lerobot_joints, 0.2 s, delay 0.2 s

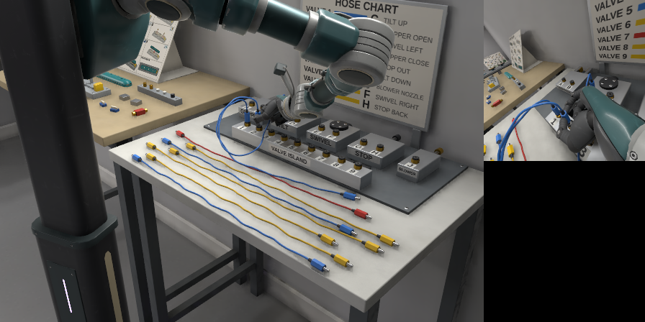R joints 47 62 -88 94 -9 13 133, 483 -122 76, -12 81 -58, 99 13 -3, 2, tips 18 35 106, 19 58 108, 6 45 62, -10 43 56, -22 42 51. Torso joints 838. Base. Camera -656 -643 600, 79 39 -46, 43 -90 -2
{"j1.pos": 46.8, "j2.pos": 61.6, "j3.pos": -88.3, "j4.pos": 94.4, "j5.pos": -8.7, "j6.pos": 13.4, "j7.pos": 132.8, "grip.pos": 2, "thumb_x.pos": 17.8, "thumb_y.pos": 34.8, "thumb_z.pos": 106.2, "index_x.pos": 19.3, "index_y.pos": 57.7, "index_z.pos": 107.7, "middle_x.pos": 6.5, "middle_y.pos": 45.1, "middle_z.pos": 62.3, "ring_x.pos": -10.0, "ring_y.pos": 43.2, "ring_z.pos": 55.7, "little_x.pos": -22.2, "little_y.pos": 42.3, "little_z.pos": 51.0, "t1.pos": 838.2, "forward.pos": 0.0, "left.pos": 0.0, "turn_left.pos": 0.0}

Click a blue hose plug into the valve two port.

{"j1.pos": 47.8, "j2.pos": 62.0, "j3.pos": -89.0, "j4.pos": 95.1, "j5.pos": -8.9, "j6.pos": 13.1, "j7.pos": 133.6, "grip.pos": 0, "thumb_x.pos": 18.8, "thumb_y.pos": 44.0, "thumb_z.pos": 102.0, "index_x.pos": 20.4, "index_y.pos": 49.6, "index_z.pos": 103.5, "middle_x.pos": 6.5, "middle_y.pos": 44.8, "middle_z.pos": 62.4, "ring_x.pos": -10.1, "ring_y.pos": 43.2, "ring_z.pos": 55.2, "little_x.pos": -21.8, "little_y.pos": 42.2, "little_z.pos": 51.1, "t1.pos": 838.2, "forward.pos": 0.0, "left.pos": 0.0, "turn_left.pos": 0.0}
